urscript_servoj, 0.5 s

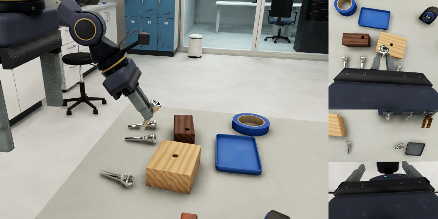R joints -44 39 -3 66 -13 89 43, 442 59 273, 0 0 -100, 0 -100 0, 110. L joints 14 15 -5 104 -16 23 -11, 529 379 143, 55 4 -83, 2 -100 -3, 16. Torso joints 504. Camera 635 -249 427, -10 91 -40, 99 11 2
servoj([-0.7670, 0.6726, -0.0574, 1.1546, -0.2256, 1.5516, 0.7499]) # right
rq_move(0) # right
servoj([0.2488, 0.2699, -0.0865, 1.8070, -0.2853, 0.3988, -0.1943]) # left
rq_move(217) # left
set_torso([0.504])

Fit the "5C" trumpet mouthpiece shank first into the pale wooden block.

servoj([0.1169, 0.4037, -0.2259, 1.9476, -0.2781, -0.2577, -0.0795]) # left
rq_move(227) # left
